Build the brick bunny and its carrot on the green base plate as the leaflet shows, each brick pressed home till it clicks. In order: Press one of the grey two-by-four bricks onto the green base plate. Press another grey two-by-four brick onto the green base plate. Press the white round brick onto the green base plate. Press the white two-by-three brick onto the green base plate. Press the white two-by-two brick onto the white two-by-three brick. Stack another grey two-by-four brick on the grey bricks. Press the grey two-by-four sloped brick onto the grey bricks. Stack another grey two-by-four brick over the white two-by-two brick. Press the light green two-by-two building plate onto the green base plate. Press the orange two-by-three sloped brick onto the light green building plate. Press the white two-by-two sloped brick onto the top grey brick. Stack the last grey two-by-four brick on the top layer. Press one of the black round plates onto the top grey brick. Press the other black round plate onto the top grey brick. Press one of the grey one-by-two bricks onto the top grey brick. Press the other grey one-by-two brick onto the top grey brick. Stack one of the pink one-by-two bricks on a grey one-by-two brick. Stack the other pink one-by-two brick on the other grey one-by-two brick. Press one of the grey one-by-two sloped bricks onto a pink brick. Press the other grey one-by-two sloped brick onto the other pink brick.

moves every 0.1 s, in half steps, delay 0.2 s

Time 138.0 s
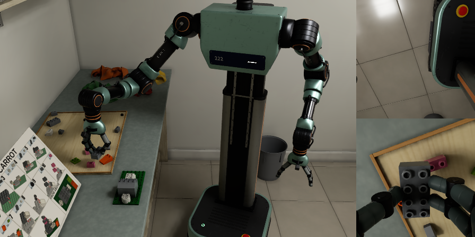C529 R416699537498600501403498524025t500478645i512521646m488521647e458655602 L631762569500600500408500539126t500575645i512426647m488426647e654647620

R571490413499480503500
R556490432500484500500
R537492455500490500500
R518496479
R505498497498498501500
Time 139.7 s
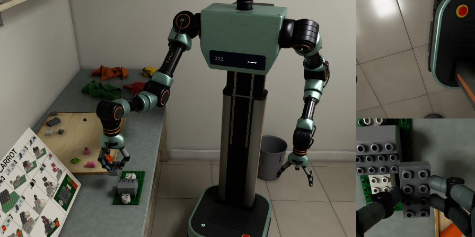C529 R435697512496600500400496505025t500478645i512521646m488521647e472655582 L631762569500600500408500539126t500575645i512426647m488426647e654647620

R500494512499500498500 B467487500
B472489500
B486495500
hold
hold
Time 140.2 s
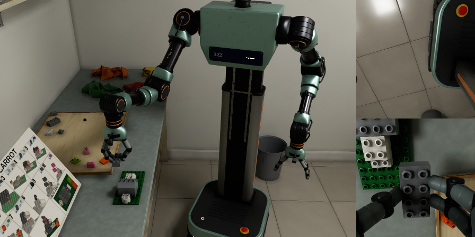C529 R435696527497600500400497505025t500478645i512521646m488521647e472655595 L631762584500600500408500539126t500575645i512426647m488426647e654647633

hold
hold
hold
hold
hold
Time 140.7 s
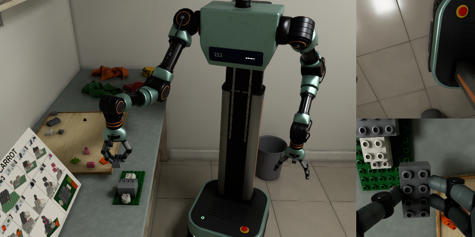C529 R435697526497600500400497505025t500478645i512521646m488521647e472655595 L631762583500600501408500539126t500575645i512426647m488426647e655647634

hold
hold
R515498482
R530496463
R544496446
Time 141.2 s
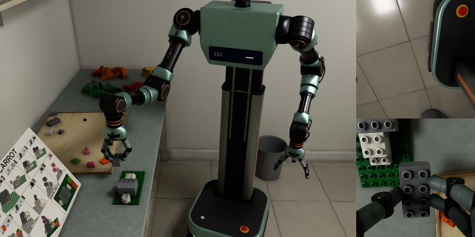C529 R435697526497600500400497505025t500478645i512521646m488521647e473654594 L631762583500600501408500539126t500575645i512426647m488426647e654647634

R551496435
R543496445
R527496462
R514496483
hold
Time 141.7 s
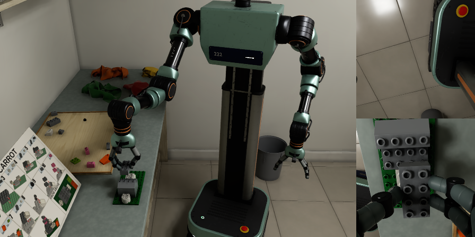C529 R446697511497600501400497505025t500478645i512521646m488521647e481648582 L631762583500600501408500539126t500575645i512426647m488426647e654647634

hold
hold
R502510504
R503522505500498500500
R502526504
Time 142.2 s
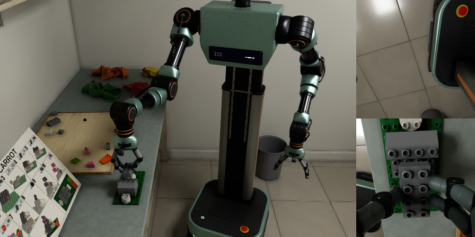C529 R447697509497600500400497505025t500478645i512521646m488521647e481648581 L631762583500600500408500539126t500575645i512426647m488426647e654647634

R500522500
R500518500
R500512500
R501506502
hold
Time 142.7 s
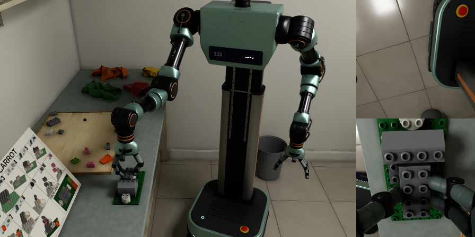C529 R447703509497600501400497504025t500478645i512521646m488521647e482649582 L631762583500600500408500539126t500575645i512426647m488426647e654647634

hold
R502512504
R502522504
R501530506
R501536506t500524489i500479492m500477491
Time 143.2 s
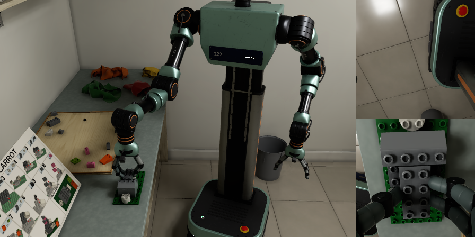C529 R448704509497600500400497504025t500479645i512521646m488521647e482649582 L632762583500600500408500539126t500575645i512426647m488426647e654647634

hold
hold
R500520504t500525489i500480493m500478492
R502512504
R502504504
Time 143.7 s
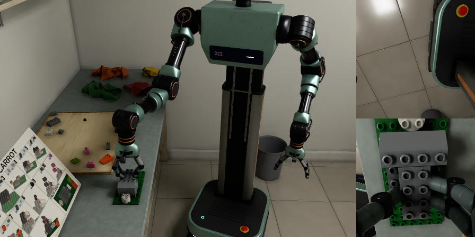C529 R448705509496600499400496504025t500478644i512521646m488520646e482649582 L632762583500600500408500539126t500575645i512426647m488426647e654647634

R501498502
hold
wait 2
Rt500514496i500490498m500489497
Rt500499500i500499500m500499500
Rt500499500i500501500m500501500
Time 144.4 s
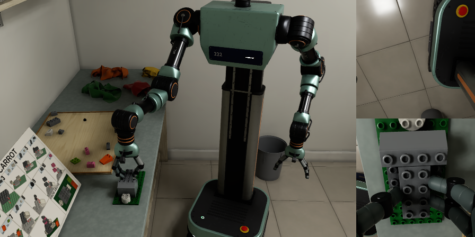C529 R448705509497600500400497504026t500478644i512521646m488521646e482649582 L631762583500600500408500539126t500575645i512426647m488426647e654647634

Rt500498500i500502500m500502500
Rt500497500i500504500m500503500
Rm500503500
hold
R499496503t500499500i500502500m500503500
Rt500498500m500503500
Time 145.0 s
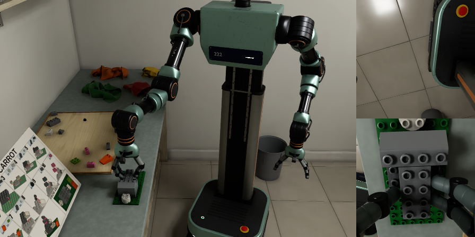C529 R448705509497600500400497504035t500473645i512526646m488525647e482649582 L631762583500600500408500539126t500575645i512426647m488426647e654647634

hold
R501490502i500501500
R501472502
R501470502
R499484503
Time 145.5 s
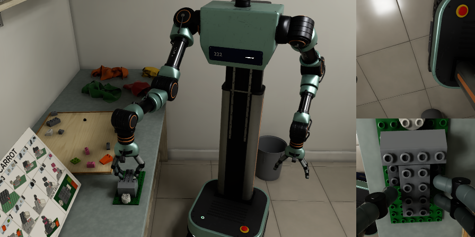C529 R448703510497600500400497504039t500472645i512527646m488528647e482649582 L631762583500600500408500539126t500575645i512426647m488426647e654647634

R499494503
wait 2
Rt500497502i500503501m500502501
Rt500486504i500514503m500513503
Rt500474504i500528503m500525503
Rt500463500i500539500m500538500
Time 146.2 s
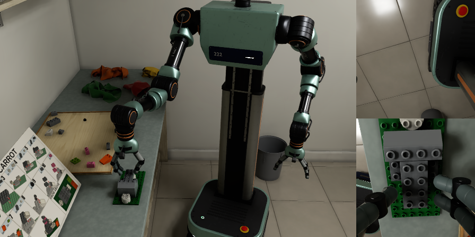C529 R448700510497600500400497504042t500470646i512529647m488529647e481649582 L631762583500600500408500539126t500575645i512426647m488426647e654647634

Rt500468498m500535497
Rt500480497i500521496m500523496
Rt500488497
hold
hold
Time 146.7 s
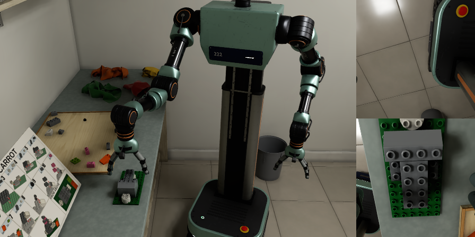C529 R448700510497600500400497504126t500428647i512571647m488572647e481649582 L631762583500600500408500539126t500575645i512426647m488426647e654647634

R483500519500506500500t500508500i500491500m500492500
R465500540500512500500t500513500i500487500m500488500
R449500560498518501500i500488500m500489500
R438500570497520499500t500509499i500489499m500490499
R432502576499522498500t500507500i500488500m500489500
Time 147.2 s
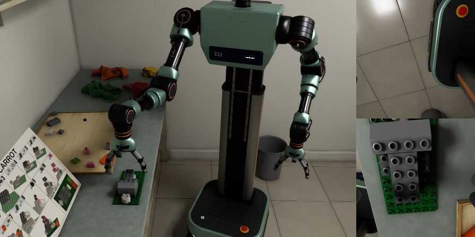C529 R443700515497600500401497510112t500434646i512563647m488564647e477652588 L631762583500600501408500539126t500575645i512426647m488426647e654647634

R431502574499522498500t500506500i500488500m500489500
R435502572499522498500t500506500i500487498m500488500
R433500573502522499500t500507500i500488494m500489497
R435500572500522500500t500508499i500487488m500489492
R434500575500522500500t500509499i500489486m500487486
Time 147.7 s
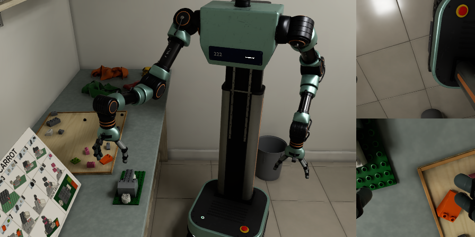C529 R426701534498600499404498529088t500443646i512547646m488550647e466655602 L631762583500600500408500539126t500575645i512426647m488426647e654647634

R433500578500522500500t500509497i500496493m500490487
R434500575499522498500t500510493i500497495m500496493
R433502573499522498500t500510490m500498496
R436502574500522500500t500508490
R436500574500522500500
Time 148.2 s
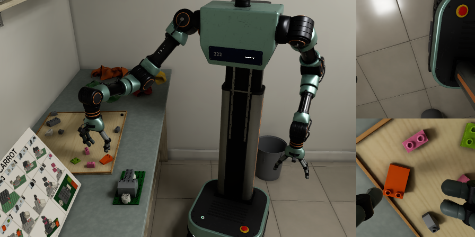C529 R408702554499600500412499548059t500457643i512533633m488532632e453651620 L631762583500600500408500539126t500575645i512426647m488426647e654647634

R437500571500520500500t500503495
R435500572500522500500t500502496
R439500568500520500500t500500502i500499500m500499500
R453498556500516500500t500499501i500501500m500500501
R468498538500512500500t500501499m500500501
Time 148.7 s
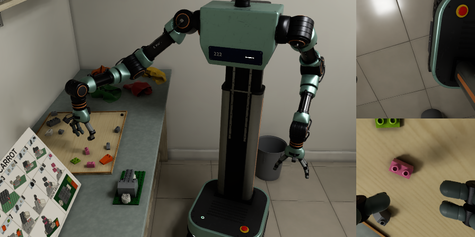C529 R390703575499600500424500566048t500466631i512531631m488531630e443643634 L631762583500600500408500539126t500575645i512426647m488426647e654647634

R486498519i500501500m500501500
R497498506
hold
hold
hold
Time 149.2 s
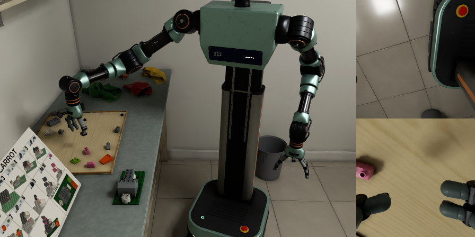C529 R382703584500600500431500572048t500467630i512532631m488532631e441639638 L631762583500600500408500539126t500575645i512426647m488426647e654647634

hold
R502496499
hold
R503496501
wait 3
B504501504
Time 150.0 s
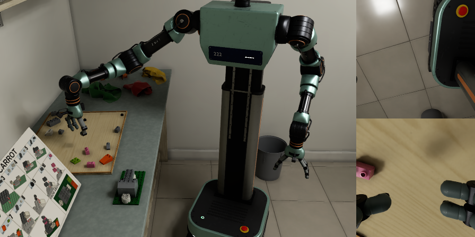C529 R382703584500600500431500572048t500467630i512532631m488532631e441639638 L631762583500600500408500539126t500575645i512426647m488426647e654647634

B516503514
R503498496 B530505525
B536506530
B532506526
B519504515
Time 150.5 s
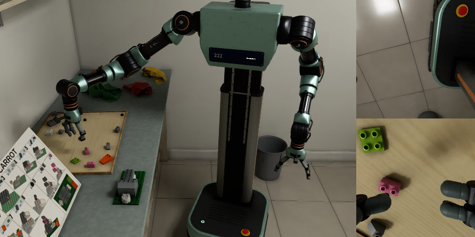C529 R383703562500600500426500567048t500467630i512532631m488532631e438639619 L632762577500600500405500533126t500575645i512426647m488426647e652647629

hold
hold
hold
hold
hold
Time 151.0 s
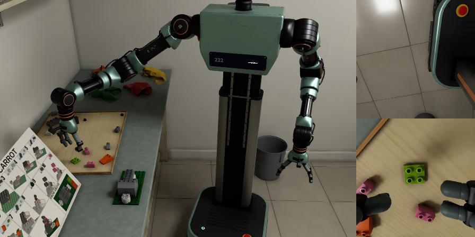C529 R384702553499600500424500565048t500467630i512532631m488532631e437638611 L632762575500600500405500530126t500575645i512426647m488426647e651647626

hold
hold
hold
hold
R501508502
